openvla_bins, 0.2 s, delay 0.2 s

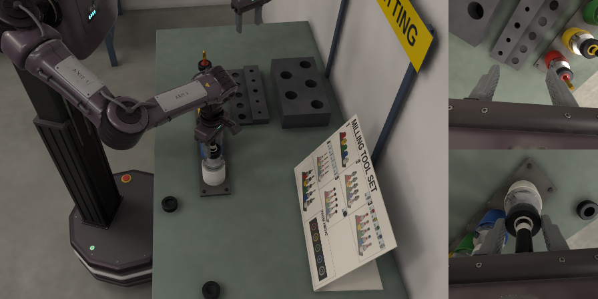R -34 -6 1310, 0 63 77, -57 64 -52, 49. L 80 -417 1446, 1 63 77, -82 44 -35, 65. Base. Camera 1174, -1 -63 -78

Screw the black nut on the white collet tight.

128 128 128 128 128 128 152 128 128 128 128 128 128 151 128 128 128
